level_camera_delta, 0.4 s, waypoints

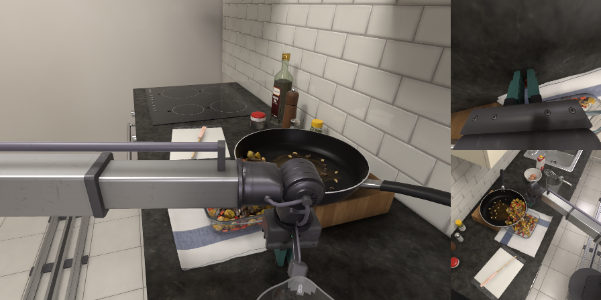R 125 443 391, -1 100 8, -100 0 -8, 10. Camera 458, 1 47 88, 100 -1 0

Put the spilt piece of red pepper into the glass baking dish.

R500421499501500500500
